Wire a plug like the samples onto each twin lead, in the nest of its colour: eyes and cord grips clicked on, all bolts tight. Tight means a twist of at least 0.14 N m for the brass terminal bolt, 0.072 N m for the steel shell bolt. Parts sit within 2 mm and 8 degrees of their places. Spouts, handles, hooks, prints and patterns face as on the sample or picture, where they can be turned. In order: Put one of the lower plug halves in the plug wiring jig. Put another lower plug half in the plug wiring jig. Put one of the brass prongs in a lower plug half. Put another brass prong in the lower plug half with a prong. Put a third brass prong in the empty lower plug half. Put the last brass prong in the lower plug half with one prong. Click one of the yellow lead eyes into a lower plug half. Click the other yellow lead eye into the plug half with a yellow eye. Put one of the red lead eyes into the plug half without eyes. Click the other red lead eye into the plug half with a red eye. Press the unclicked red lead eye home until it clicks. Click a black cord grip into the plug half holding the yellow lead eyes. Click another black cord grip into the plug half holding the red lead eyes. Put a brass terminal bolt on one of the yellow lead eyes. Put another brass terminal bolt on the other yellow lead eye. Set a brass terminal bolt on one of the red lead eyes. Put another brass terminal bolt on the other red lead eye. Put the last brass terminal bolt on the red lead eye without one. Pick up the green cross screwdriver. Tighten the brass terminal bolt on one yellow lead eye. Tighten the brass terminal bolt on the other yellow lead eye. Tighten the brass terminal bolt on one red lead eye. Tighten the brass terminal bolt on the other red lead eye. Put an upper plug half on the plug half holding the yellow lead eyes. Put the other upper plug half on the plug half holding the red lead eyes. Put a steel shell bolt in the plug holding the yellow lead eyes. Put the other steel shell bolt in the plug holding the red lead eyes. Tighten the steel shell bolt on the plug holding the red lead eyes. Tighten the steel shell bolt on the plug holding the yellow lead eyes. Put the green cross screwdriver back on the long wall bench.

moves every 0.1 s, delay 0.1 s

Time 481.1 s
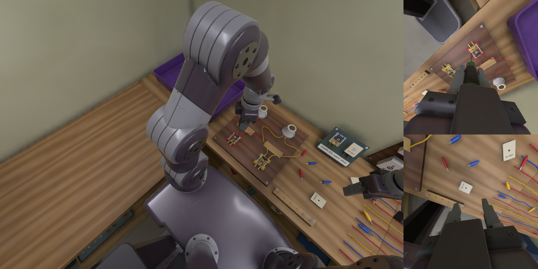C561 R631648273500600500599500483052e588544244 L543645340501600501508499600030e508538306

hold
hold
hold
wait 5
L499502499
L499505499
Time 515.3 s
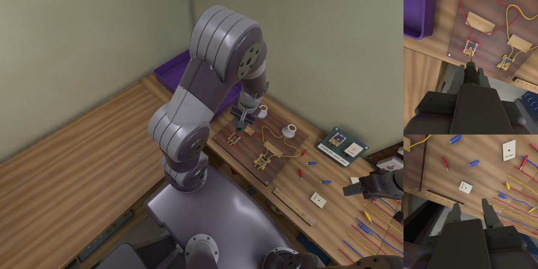C561 R631648273500600500599500483052e588544244 L541650342500600500576500435030e510540310

L499501500500560500500
L499501500500559500500
L499501500500559500500
L499501500500559500500
L499501500500559500500
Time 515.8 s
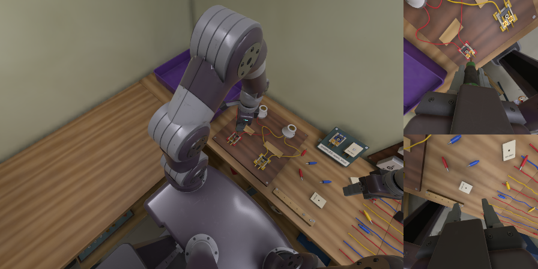C561 R631648273500600500599500483052e588544244 L541650342500600500474500403030e510541310

L499501500500559500500
L500501500500559500500
L500501499500559500500
L500501499501559500500
L499501499500559499500
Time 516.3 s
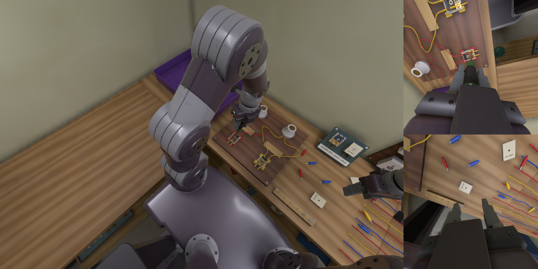C561 R631648273500600500599500483052e588544244 L542650342500600501402500481030e511541310

L499501499500555500500
L499501499500534500500
L499501499500512500500
hold
hold
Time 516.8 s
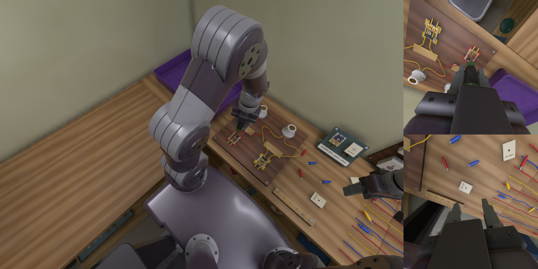C561 R631648273500600500599500483052e588544244 L542650342500600500409500542030e511541310

L499498499500496500500
L499495500500489500500
L498494500500470500500
L498496499500452500500
L498499499500445500500
